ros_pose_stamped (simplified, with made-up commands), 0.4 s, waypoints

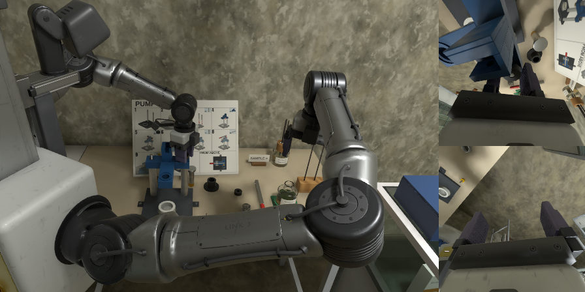R 445 -468 359, 0 0 -100, 0 -100 0, 94. L 515 -73 185, 0 0 -100, 100 1 0, 34. Base. Camera -232 -535 763, 78 35 -52, 44 -90 6
right_pose: {position: {x: 0.4449, y: -0.4682, z: 0.3586}, orientation: {x: 1.000, y: 0.000, z: 0.000, w: 0.000}}
right_gripper: {position: 0.0940}
left_pose: {position: {x: 0.5147, y: -0.0732, z: 0.1852}, orientation: {x: -0.705, y: -0.709, z: 0.001, w: 0.002}}
left_gripper: {position: 0.0337}
base: {forward: 0.0000, left: 0.0000, turn_left: 0.000}

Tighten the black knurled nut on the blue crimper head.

right_pose: {position: {x: 0.4449, y: -0.4681, z: 0.3586}, orientation: {x: 1.000, y: 0.000, z: 0.000, w: 0.000}}
left_pose: {position: {x: 0.5146, y: -0.0730, z: 0.1854}, orientation: {x: -0.706, y: -0.708, z: 0.001, w: 0.002}}
left_gripper: {position: 0.0000}
base: {forward: -0.0001, left: 0.0000, turn_left: 0.000}
